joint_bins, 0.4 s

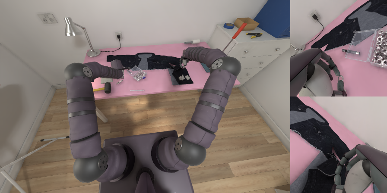R joints 24 44 11 73 -30 25 -2, 749 -444 130, 0 0 -100, 100 0 0, 0, tips 16 33 121, 19 46 123, 7 37 66, -9 37 58, -23 36 52. L joints -4 57 0 86 -93 20 86, 778 119 48, -1 0 -100, -100 -5 1, 3, tips 16 -27 122, 16 -56 123, 7 -36 68, -9 -35 59, -22 -34 54. Torso joints 492. Camera 44 -10 774, 54 -7 -84, -12 -99 0

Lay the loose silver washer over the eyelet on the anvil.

128 128 128 128 128 128 128 0 128 128 128 128 128 128 128 128 128 128 128 128 128 128 128 154 152 156 72 179 145 47 0 128 128 128 128 128 128 128 128 128 128 128 128 128 128 128 128
